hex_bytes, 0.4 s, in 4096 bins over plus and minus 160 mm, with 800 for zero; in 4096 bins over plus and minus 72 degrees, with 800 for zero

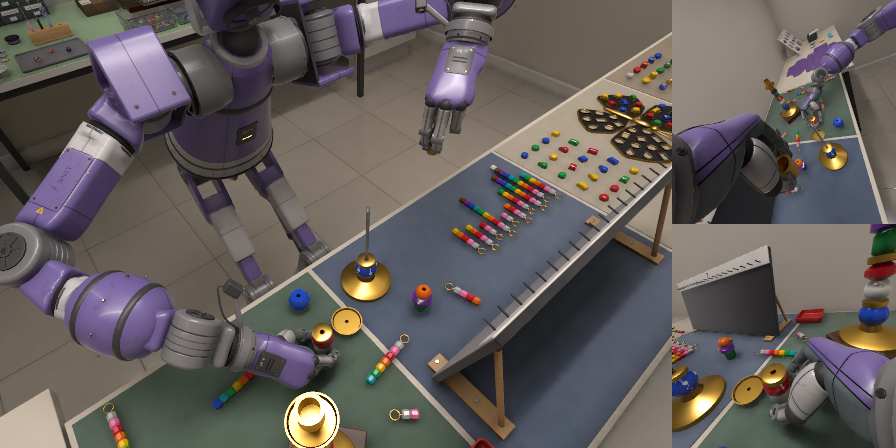R -45 647 313, 45 71 55, 77 0 -63, 23, tips 15 20 124, 15 71 126, 6 45 63, -10 43 56. L 144 380 532, 0 100 0, 36 0 93, 22, tips 15 -28 124, 24 -65 125, 6 -65 125, -11 -43 56. Base. Camera 666, -2 74 68, 100 3 0

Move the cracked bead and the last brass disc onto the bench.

97C7E66778008008008FD80078E80080087B8008007F98648017EC860800800800800800800EE4800800800800800800800800800800800800800800800
